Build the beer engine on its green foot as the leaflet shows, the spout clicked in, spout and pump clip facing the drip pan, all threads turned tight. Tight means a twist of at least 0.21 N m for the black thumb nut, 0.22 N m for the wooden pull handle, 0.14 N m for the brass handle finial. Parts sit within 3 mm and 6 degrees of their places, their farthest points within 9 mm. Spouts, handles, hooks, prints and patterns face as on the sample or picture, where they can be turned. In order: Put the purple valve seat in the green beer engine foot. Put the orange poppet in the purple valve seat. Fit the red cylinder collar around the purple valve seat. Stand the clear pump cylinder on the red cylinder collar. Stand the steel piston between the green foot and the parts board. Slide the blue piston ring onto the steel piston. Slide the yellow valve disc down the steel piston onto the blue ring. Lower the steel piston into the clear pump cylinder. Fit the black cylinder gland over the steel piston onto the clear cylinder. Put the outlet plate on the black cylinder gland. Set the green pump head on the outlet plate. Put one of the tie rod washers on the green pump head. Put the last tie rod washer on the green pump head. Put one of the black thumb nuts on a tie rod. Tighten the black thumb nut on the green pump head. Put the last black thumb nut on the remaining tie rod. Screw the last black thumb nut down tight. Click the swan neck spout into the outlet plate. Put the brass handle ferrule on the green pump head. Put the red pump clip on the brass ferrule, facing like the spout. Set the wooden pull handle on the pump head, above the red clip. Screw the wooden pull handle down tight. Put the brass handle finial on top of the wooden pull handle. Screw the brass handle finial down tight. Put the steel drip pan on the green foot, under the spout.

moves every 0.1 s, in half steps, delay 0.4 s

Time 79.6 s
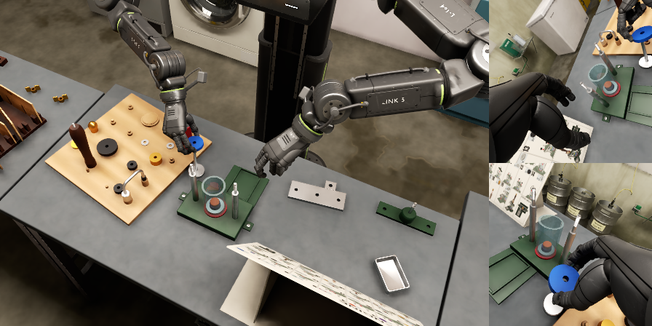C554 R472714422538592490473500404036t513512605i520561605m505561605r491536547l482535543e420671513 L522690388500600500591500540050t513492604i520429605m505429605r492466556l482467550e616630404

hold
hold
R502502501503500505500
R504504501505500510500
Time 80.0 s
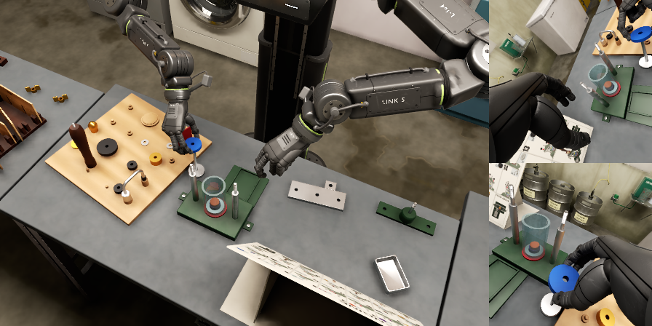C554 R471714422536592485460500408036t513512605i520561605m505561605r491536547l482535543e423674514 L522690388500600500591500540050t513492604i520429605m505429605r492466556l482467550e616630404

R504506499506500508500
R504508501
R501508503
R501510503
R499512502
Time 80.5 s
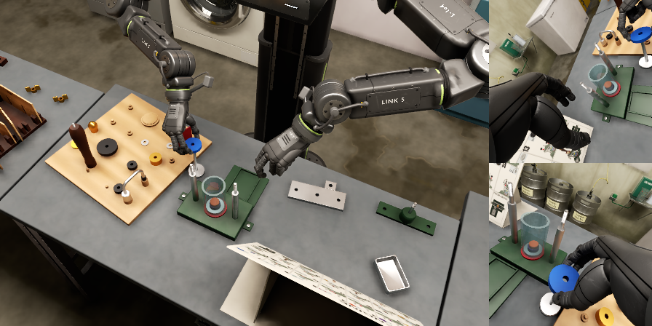C554 R471715422533593486460500408036t513512605i520561605m505561605r491536547l482535543e423674513 L522690388500600500591500540050t513492604i520429605m505429605r492466556l482467550e616630404

R499514502
R499512502
hold
hold
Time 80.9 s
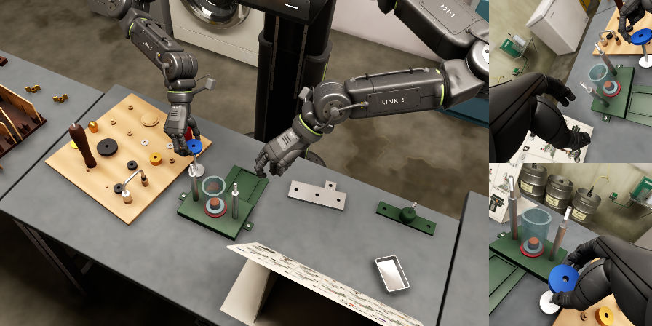C554 R472716422532594487460501408036t513512605i520561605m505561605r491536547l482535543e424675512 L522690388500600500591500540050t513492604i520429605m505429605r492466556l482467550e616630404

hold
hold
R501520503e501500498
R501538503
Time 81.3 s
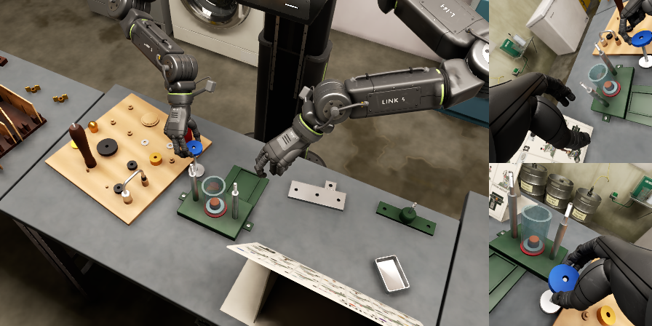C554 R472718422532594487460501408036t513512605i520561605m505561605r491536547l482535543e424676512 L522690388500600500591500540050t513492604i520429605m505429605r492466556l482467550e616630404

R499554502
R501562503i497482495
R499568502
R501570503m501486496
R499568502
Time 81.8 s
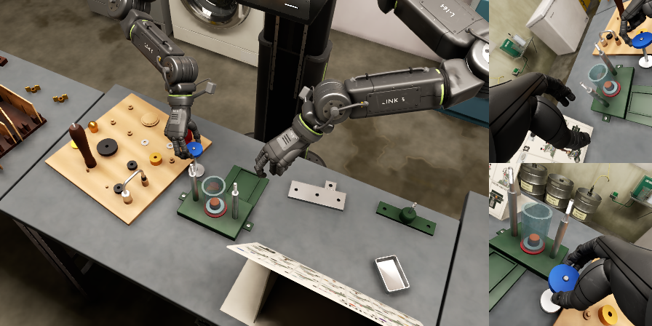C554 R472721422532594487460501408036t513512605i520561605m505561605r491536547l482535543e425676512 L522690388500600500591500540050t513492604i520429605m505429605r492466556l482467550e616630404

R501566503
R501554503
R501540503t501526494i499487497m500489497
R501524503t500509499i500495499m500496499
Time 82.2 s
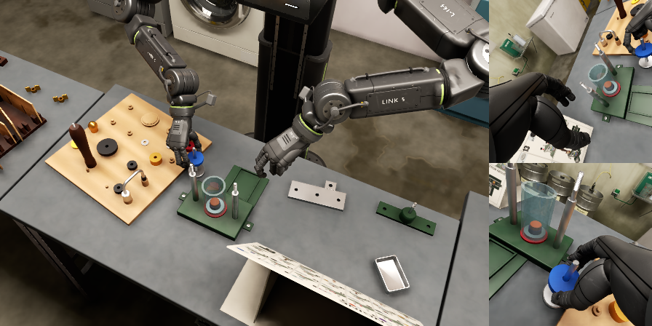C554 R472732422532594487460501408037t514512605i519561605m505561605r491536547l482535543e428679513 L522690388500600500591500540050t513492604i520429605m505429605r492466556l482467550e616630404

R501514503t500499500i500501500m500501500
R501508503t500499500i499501500m500501500
Rt500499500i499502500m500502500
Rt500499500i500502500m500502500
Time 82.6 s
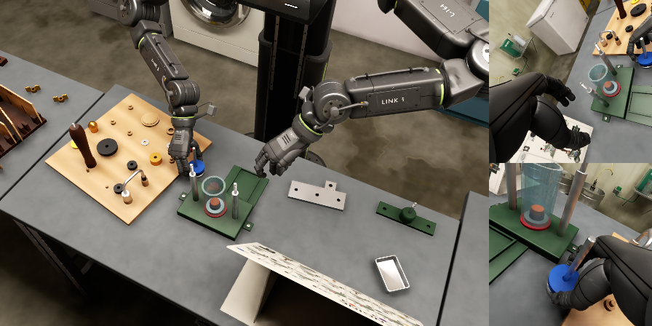C554 R472739422532594487460501408037t514512605i519561605m506561605r491536547l482535543e430681513 L522690388500600500591500540050t513492604i520429605m505429605r492466556l482467550e616630404

Rt500496500i500506500m500505500r500499501l500500501
Rt500492499i501510500m500511500r500498503l501498502
Rt499495500r500499505l500498504
Rt499499500m500505500l500499503
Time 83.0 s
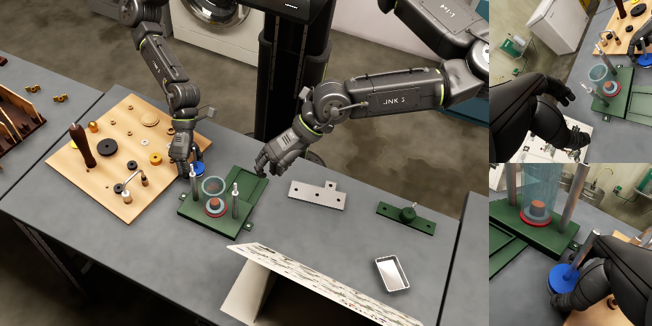C554 R472741422532594487460501408042t514509605i519563605m506563605r491536547l482535543e431681513 L522690388500600500591500540050t513492604i520429605m505429605r492466556l482467550e616630404

R499496502r500500502
R499486502r500500502l501500501
R499476502l501500501
R499468502r500500502l500500501
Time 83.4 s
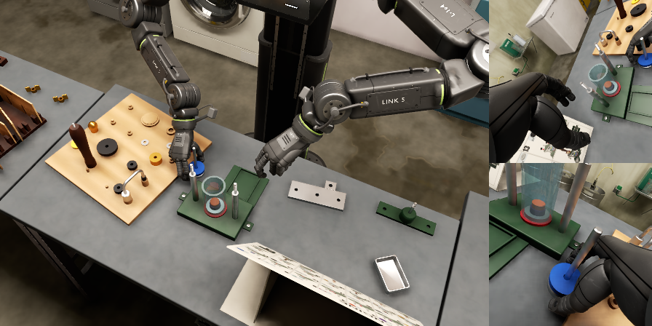C554 R472741422532594487460501408057t514503604i519572605m506573605r491534550l482533545e431681513 L522690388500600500591500540050t513492604i520429605m505429605r492466556l482467550e616630404

R499468502r500500502l500500501e485488493
R499478502l500500501
Rr500500502l501500501
Rl501500501
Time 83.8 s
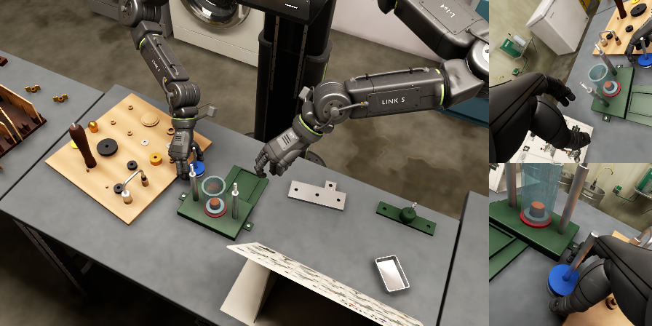C554 R472739422532594487460501408057t513504605i520574605m506574605r491534553l482533547e431681513 L522690388500600500591500540050t513492604i520429605m505429605r492466556l482467550e616630404

Rt500503500i500498500m500497500l500500502
Rt500508500i500492500m500492500l500500501
Rt500512500i500488500m500488500
Rt500511500i500488500m500488500
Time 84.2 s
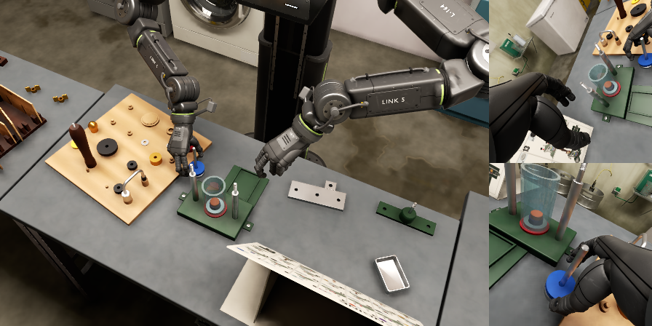C554 R471735422532594487460501408057t513504605i520574605m506574605r491534555l482533549e429679513 L522690388500600500591500540050t513492604i520429605m505429605r492466556l482467550e616630404

Rt500510500m500490500
Rt500503500i500495500m500495500
Rt500503500i500497500m500497500
hold
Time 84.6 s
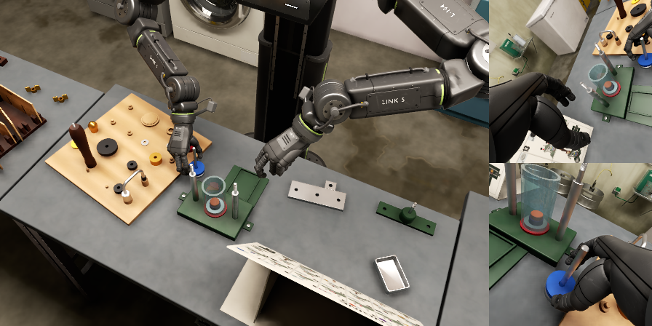C554 R472735422532594487460501408043t513511605i520566605m506567605r491534556l482533550e429679513 L522690388500600500591500540050t513492604i520429605m505429605r492466556l482467550e616630404

Rt501513497i500494498m499494498r500500498l500500499
Rt500502500i500498500m500499500r500500499l501500500
Ri500501500m500501500
R502504501m500503501r500500501l500500501
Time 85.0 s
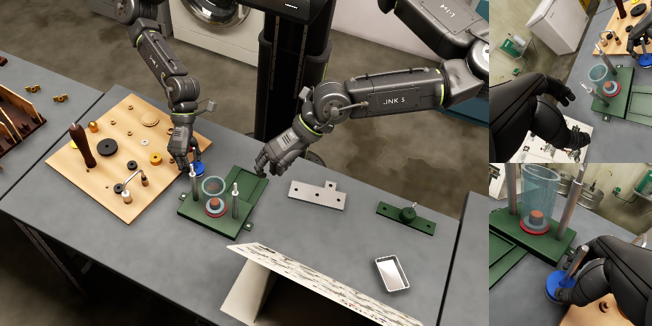C554 R472735422532594487460501408025t513519605i520558605m506557605r491534556l482533550e429679513 L522690388500600500591500540050t513492604i520429605m505429605r492466556l482467550e616630404

R502510501
R501516503
R499518502
R499518502
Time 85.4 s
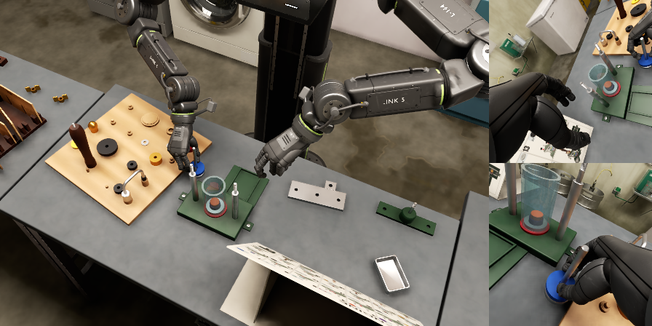C554 R472735422532594487460501408019t513524604i520555605m505555605r491534555l482533550e429679513 L522690388500600500591500540050t513492604i520429605m505429605r492466556l482467550e616630404

R499522502 L499500502
R499520504t499501500
R498518506502500501500m500502503
Rm500503503
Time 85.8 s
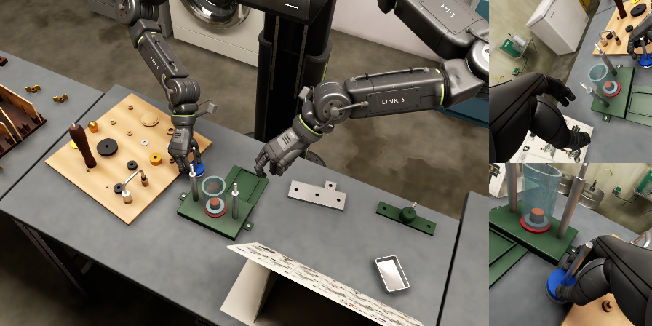C554 R472737422532594487460501408022t513521605i520557605m505556604r491534556l482533550e430680513 L522690388500600500591500540050t513492604i520429605m505429605r492466556l482467550e616630404

Rm499503504
Rm499504504
hold
R500510506t498502499m499505504
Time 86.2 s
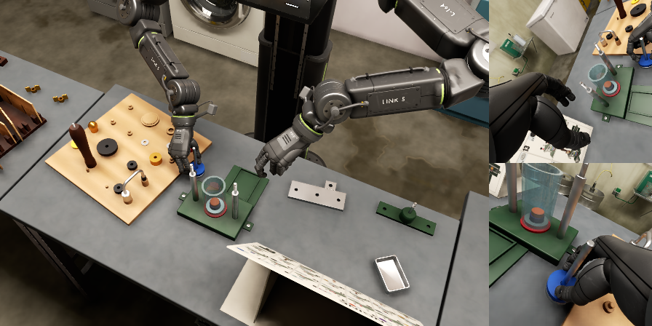C554 R472737421531594487460500408022t514521605i520557605m506555603r491534556l482533550e430680513 L522690388500600500591500540050t513492604i520429605m505429605r492466556l482467550e616630404

R500496506m499505505
R496478507t498502499m499506505
R489460509502500501500t500500501
R469444517501498503500t501493500i500506500m499510501
R444432530501494503500t501488500i500511500m500509498
R419432543503492505500m501506497
R402438551503490505500e422404547
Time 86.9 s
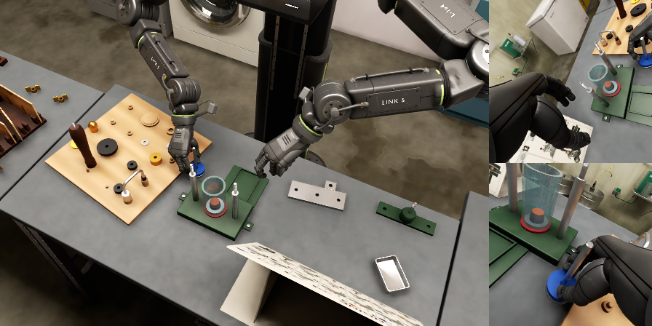C554 R471736422531594487460501408022t512523604i520557605m505559608r491534556l482533550e428679514 L522690388500600500591500540050t513492604i520429605m505429605r492466556l482467550e616630404

R391456553504488508500
R384478555504486508500
R382496555503486509500
R380506554503486509500
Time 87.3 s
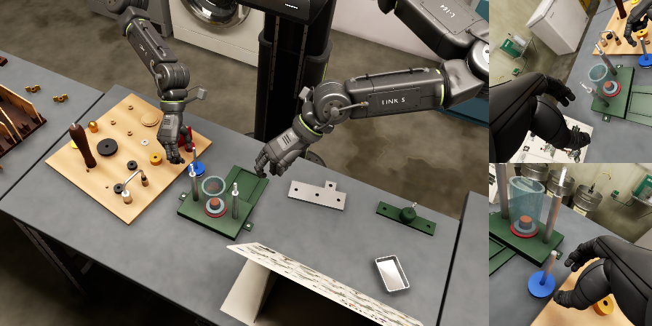C554 R463726426530595489462501407041t512513604i520566605m505567606r491534556l482533550e421672518 L522690388500600500591500540050t513492604i520429605m505429605r492466556l482467550e616630404

R379510552503486511500
R375512548503484511500
R375512542502482513500
R375510538502482513500
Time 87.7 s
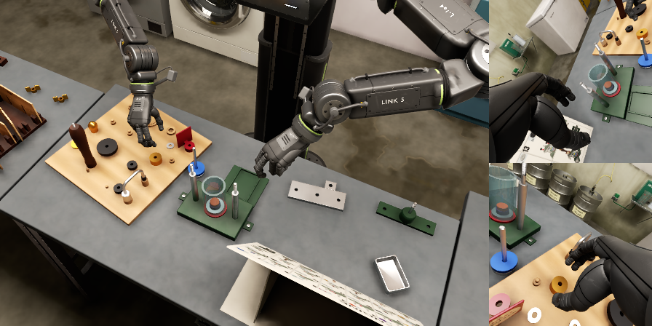C554 R444721435526596493470501405044t512511604i520568605m505568605r491534556l482533550e410655526 L521690388500600500591500540050t513492604i520429605m505429605r492466556l482467550e616630404

R373510531501480515500
R369510521501478517500
R373516504500474521500
R383526484499470523500
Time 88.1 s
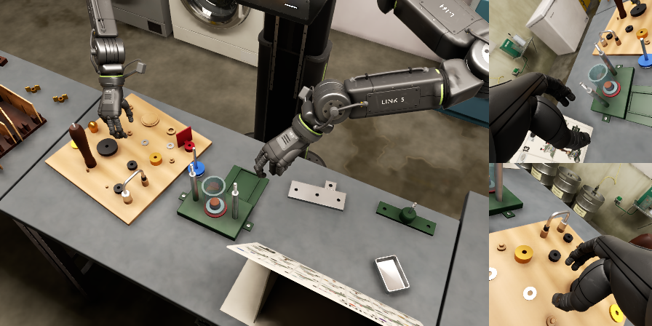C554 R419723444519598497481501402044t512511604i520568605m505568605r491534556l482533550e406640532 L521690388500600500591500540050t513492604i520429605m505429605r492466556l482467550e616630404

R408536473500472521500
R441544473500478515500
R470540482499488510500
R490524491
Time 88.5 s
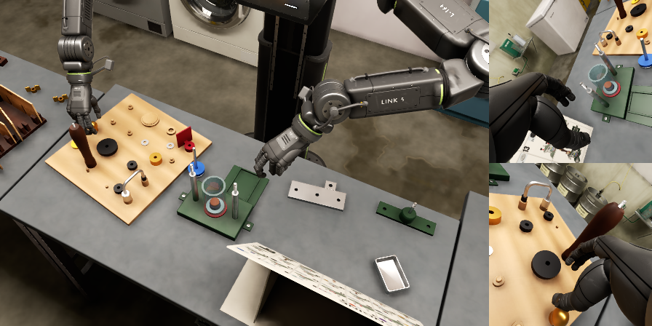C554 R399726447511599500492501400044t512511604i520568605m505568605r491534556l482533550e405638530 L521690388500600500591500540050t513492604i520429605m505429605r492466556l482467550e616630404

hold
hold
hold
hold
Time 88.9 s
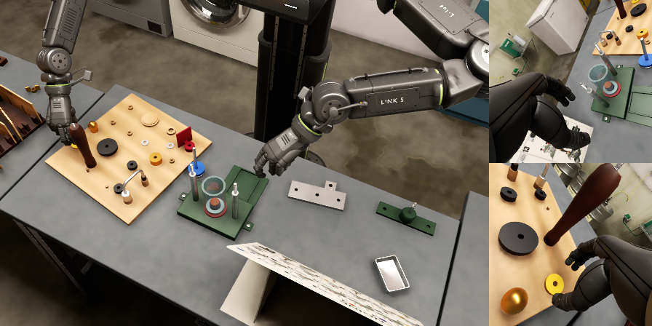C554 R386733443501600500505500400044t512511604i520568605m505568605r491534556l482533550e406648522 L521690388500600500591500540050t513492604i520429605m505429605r492466556l482467550e616630404

hold
hold
hold
R503498499
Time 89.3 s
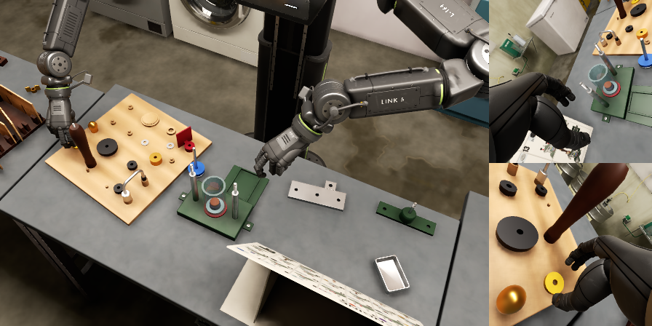C554 R385734443500600500506500400044t513511604i520568605m505568605r491534556l482533550e406648522 L521690388500600500591500540050t513492604i520429605m505429605r492466556l482467550e616630404

hold
hold
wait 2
Rt500497501i500503501m500496499
Rt500491501i498510501m499485491
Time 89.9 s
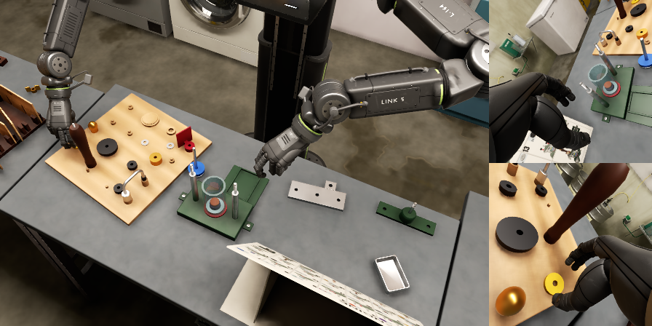C554 R386734442500600500506500400044t512511604i520568605m505568605r491534556l482533550e406648522 L521690388500600500591500540050t513492604i520429605m505429605r492466556l482467550e616630404

Rt500484500i495517500m499474476
Rt500483499i494517498m500475465
Rt500487498m501487471
Rm501495483
Rm500499493
Rm500499496
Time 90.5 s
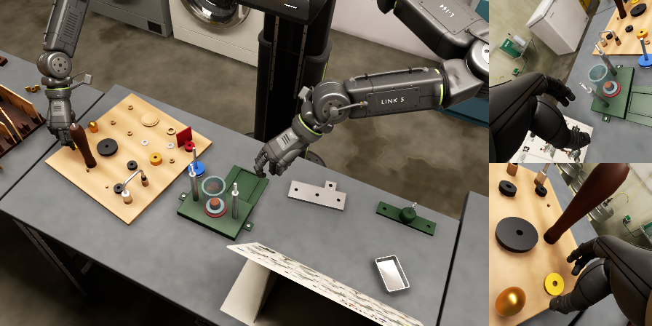C554 R386734442500600500506500400053t512499605i516583606m504546588r491534556l482533550e406648522 L521690388500600500591500540050t513492604i520429605m505429605r492466556l482467550e616630404

Rt500502501i499498501
Rt500508501i499492501
Rt500511498i499489496
Rt500511494i500488490
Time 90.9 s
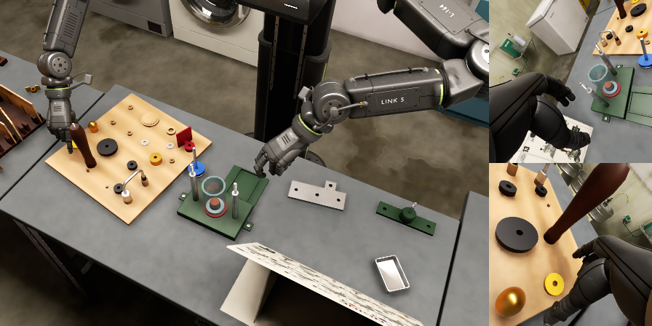C554 R386734442500600500506500400061t512490603i513589604m505537564r491534556l482533550e406648522 L521690388500600500591500540050t513492604i520429605m505429605r492466556l482467550e616630404

Ri501489487
Ri500496493
Ri500497496
Rt500497489i500498498
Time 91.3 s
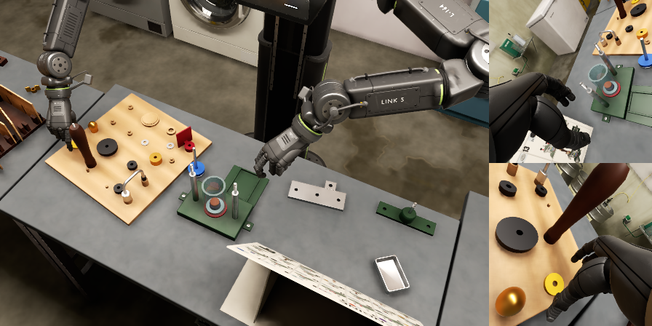C554 R386734442500600500506500400043t512500602i512575601m505537562r491534556l482533550e406648522 L521690388500600500591500540050t513492604i520429605m505429605r492466556l482467550e616630404

Rt499501488
hold
Rt500504495
Rt500502500i500498500
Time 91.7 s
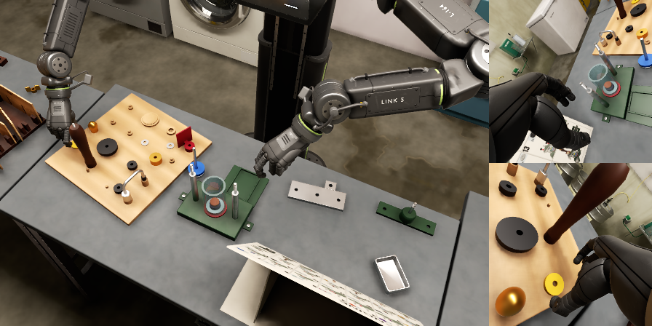C554 R386734442500600500506500400035t513505599i513569592m505537562r491534556l482533550e406648522 L521690388500600500591500540050t513492604i520429605m505429605r492466556l482467550e616630404

R501500503t500504501i500496500m500500498r500500498l501500498
R503512503500498500500t500500499i500500501m500500501r500499500l501500500
R503528503t500501498i500502500m500500501r500499500
R503542503r500500501l500500501
R501546503
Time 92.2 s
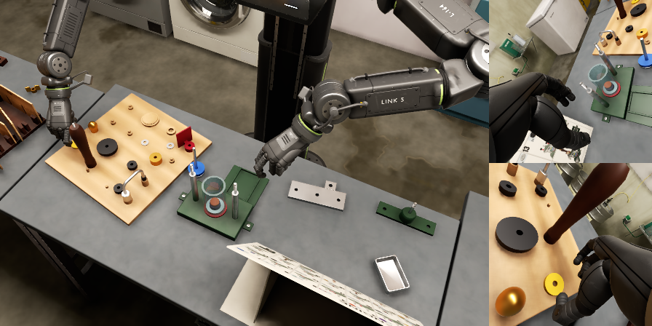C554 R386734442500600500506500400030t513509592i513567591m505537562r491534556l482533550e406648522 L521690388500600500591500540050t513492604i520429605m505429605r492466556l482467550e616630404

R502538501
R502526501
R501514503
hold
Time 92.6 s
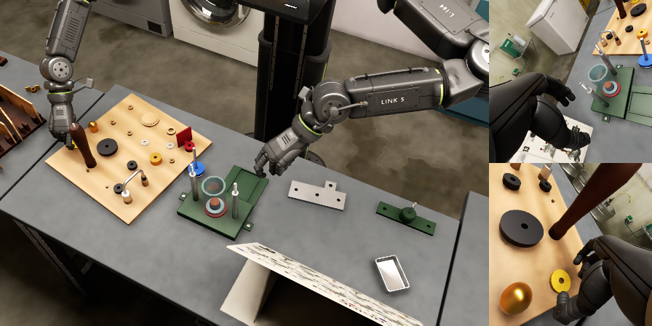C554 R386739442501600500507500400029t513511591i513568591m505537563r492533556l482533550e407651520 L521690388500600500591500540050t513492604i520429605m505429605r492466556l482467550e616630404

hold
Rt500502500i500497500
Rt501505500i500495500
hold
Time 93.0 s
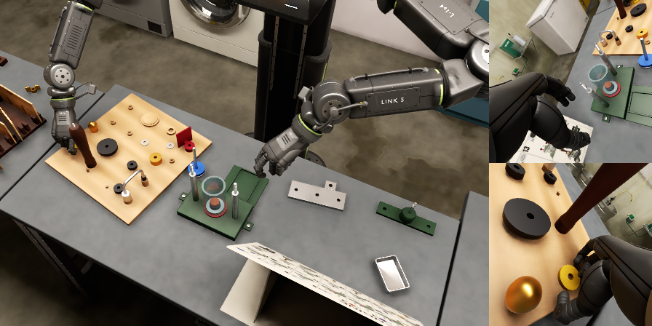C554 R386743443500600500507500400029t513511590i513568591m505537563r492534556l482533550e409655518 L521690388500600500591500540050t513492604i520429605m505429605r492466556l482467550e616630404

Rt501504500i501495500
Ri501495501
R502500501t500502500
Rt499497500i500496500
Ri500495500
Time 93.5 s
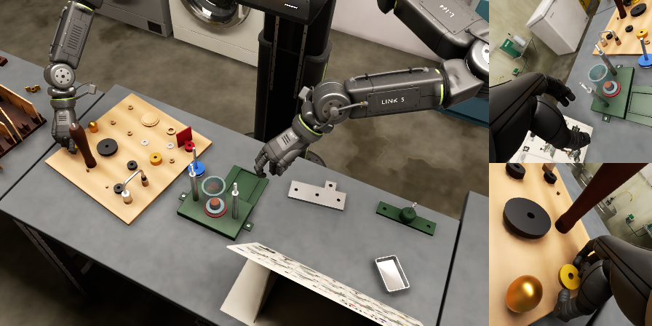C554 R386743443500600500507500400023t513515590i513564591m505537563r492534556l482533550e409655518 L521690388500600500591500540050t513492604i520429605m505429605r492466556l482467550e616630404

Rt500497500
Ri500496500
Ri500496500
Rt500501500i500499500
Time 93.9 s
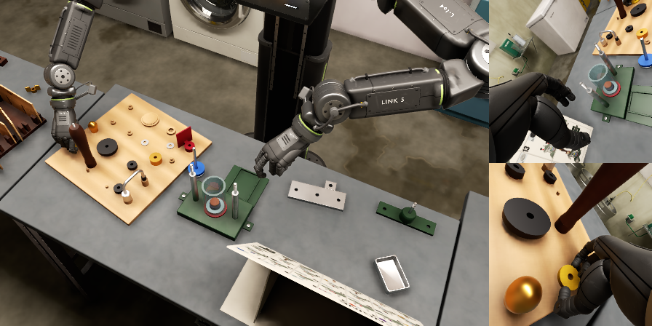C554 R386743442500600500507500400020t513515590i514559591m505537563r492534556l482533550e409656518 L521690388500600500591500540050t513492604i520429605m505429605r492466556l482467550e616630404

Rt500504499i500498499m500500498r500500498l500500498
Rt500505499m500500497
Ri501496499r500500497l501500498
R502490501t501503500m500500497l501500498
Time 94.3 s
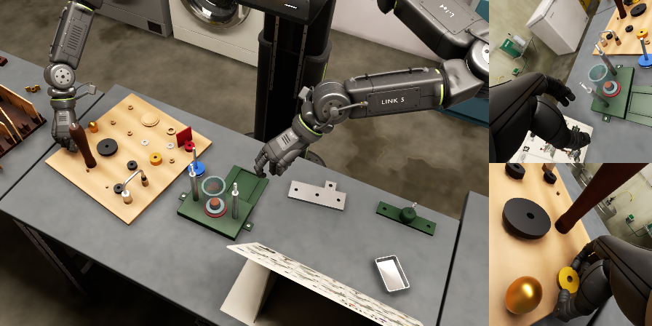C554 R386743442500600500507500400020t513513590i514556591m505537563r492534556l482533550e409655518 L521690388500600500591500540050t513492604i520429605m505429605r492466556l482467550e616630404

R504476501r500500498e489476503
R512452502m500500497r500500498l500500498e481454515
R529432507i500495498r500500498l500500498e476438528
R560426511e479432539
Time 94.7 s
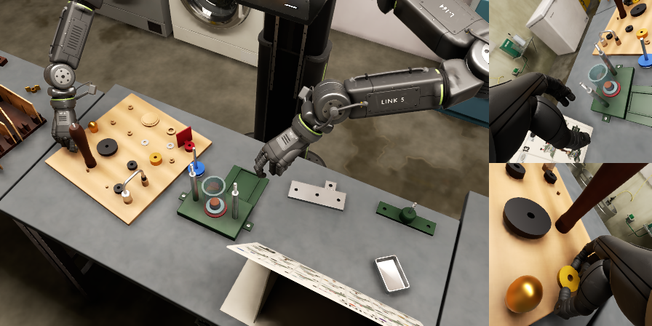C554 R386743443500600500507500400018t513516590i514556591m505537560r492534554l482533548e409655518 L521690388500600500591500540050t513492604i520429605m505429605r492466556l482467550e616630404

R588432513t499502498m500500498r500501498l500501498
R612448511
R626460507501500498500
R630468500
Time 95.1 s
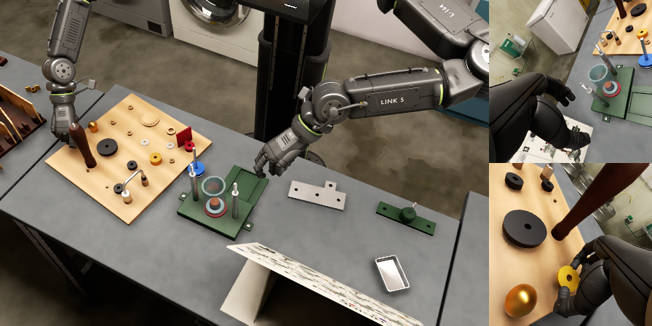C554 R387737443500600500506500400017t514517591i515556591m505537557r492533551l482533546e407649521 L521690388500600500591500540050t513492604i520429605m505429605r492466556l482467550e616630404

R632470496m500501499r500501499
R630472489
R628472482
R624472472
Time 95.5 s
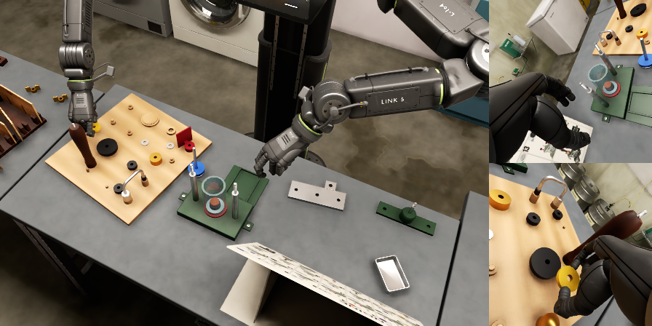C554 R404727445500600500506500400017t513517591i514556591m505537555r492534549l482534544e405640527 L521690388500600500591500540050t513492604i520429605m505429605r492466556l482467550e616630404

R624472468
R622472461
R619472456
R617472449
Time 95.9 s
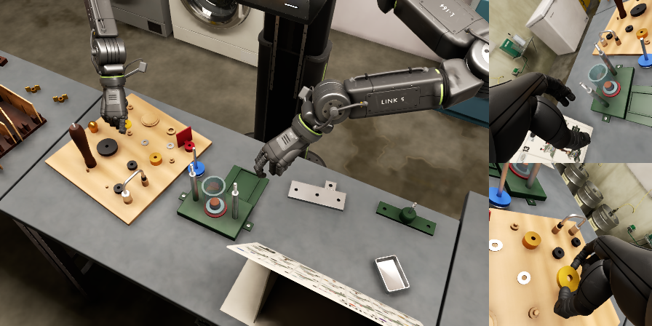C554 R426723443500600501507501400018t513517591i514556591m505538554r492535549l482534544e406643529 L521690388500600500591500540050t513492604i520429605m505429605r492466556l482467550e616630404

R614472444e534572414
R607478440e541568406
R597486441e546560410
R573504454e543548432
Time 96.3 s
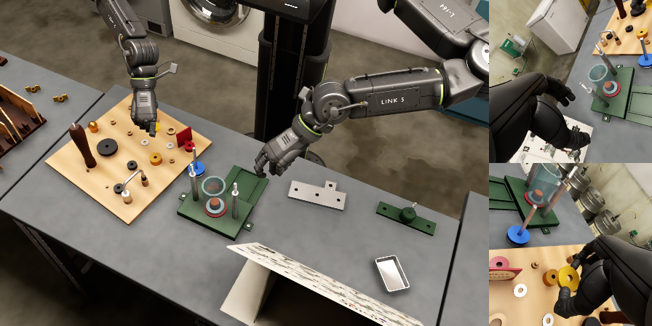C554 R447718436500600500506500400018t513517591i514556591m505538554r492535548l482534544e409653522 L521690388500600500591500540050t513492604i520429605m505429605r492466556l482467550e616630404

R547518471e533534456
R523518486
hold
hold
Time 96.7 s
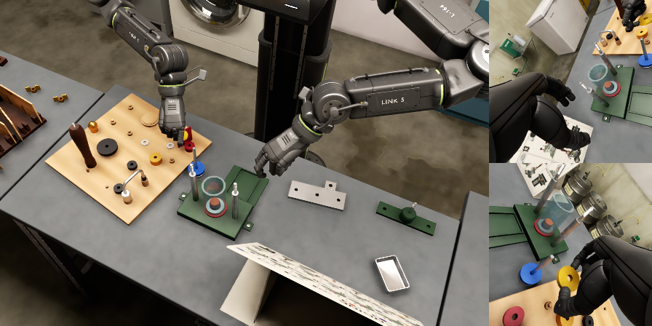C554 R466714426500600500506500400018t513517591i514556591m505538554r492535548l482534544e415665507 L522690388500600500591500540050t513492604i520429605m505429605r492466556l482467550e616630404

hold
hold
hold
R499500502
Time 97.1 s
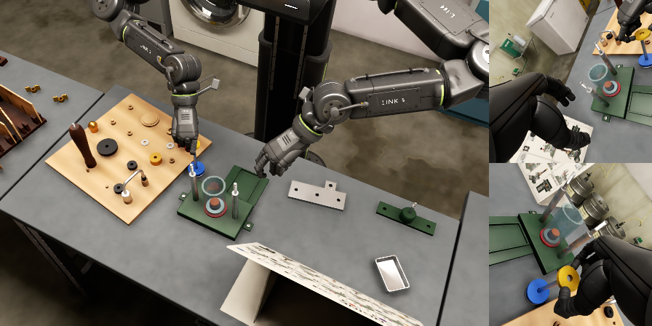C554 R472717422500600500506500400018t513517591i514556591m505538554r492535548l482534544e419669501 L522690388500600500591500540050t513492604i520429605m505429605r492466556l482467550e616630404

R497500503
hold
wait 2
R503502499
R503504497
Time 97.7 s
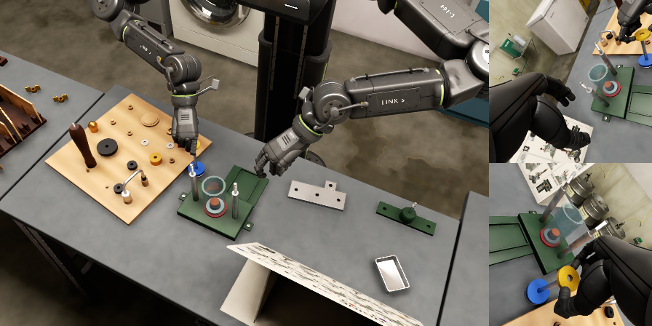C554 R472717422500600500506500400018t513517591i514556591m505538554r492535548l482534544e419669501 L522690388500600500591500540050t513492604i520429605m505429605r492466556l482467550e616630404

R503506497
R500508500
R499508502
R499508502
R499510502
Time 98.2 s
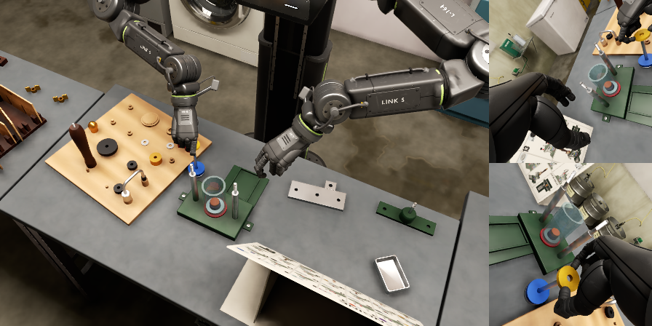C554 R472718422500600500506500400018t513517591i514556591m505538554r492535548l482534544e420670501 L522690388500600500591500540050t513492604i520429605m505429605r492466556l482467550e616630404

R501512503
hold
hold
R499500502
